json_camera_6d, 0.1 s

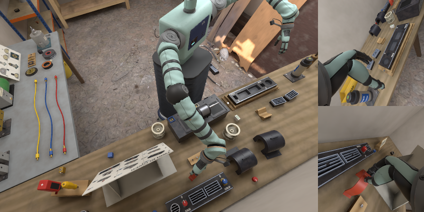R 194 333 818, 8 54 84, -79 54 -27, 5, tips 12 30 105, 17 47 106, 3 48 105. L 783 -379 1064, 8 54 84, 1 -84 54, 70, tips 12 2 105, 18 -81 105, 3 -81 105. Base. Camera 992, -8 -54 -84
{"right": {"position": [0.194, 0.333, 0.818], "rotation": [0.602, 0.643, -0.473, -0.794, 0.544, -0.270], "gripper": 0.005, "thumb": [0.012, 0.030, 0.105], "index": [0.017, 0.047, 0.106], "middle": [0.003, 0.048, 0.105]}, "left": {"position": [0.783, -0.379, 1.064], "rotation": [-0.997, 0.039, 0.073, 0.006, -0.843, 0.538], "gripper": 0.070, "thumb": [0.012, 0.002, 0.105], "index": [0.018, -0.081, 0.105], "middle": [0.003, -0.081, 0.105]}, "base": [0.000, 0.000, 0.000]}

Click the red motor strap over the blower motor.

{"right": {"position": [0.190, 0.309, 0.781], "rotation": [0.602, 0.645, -0.470, -0.794, 0.544, -0.271], "gripper": 0.000, "thumb": [0.014, 0.048, 0.098], "index": [0.017, 0.034, 0.101], "middle": [0.004, 0.042, 0.103]}, "left": {"position": [0.783, -0.380, 1.064], "rotation": [-0.996, 0.040, 0.074, 0.006, -0.842, 0.539], "gripper": 0.070, "thumb": [0.012, 0.002, 0.105], "index": [0.018, -0.081, 0.105], "middle": [0.003, -0.081, 0.105]}, "base": [0.000, 0.000, 0.000]}
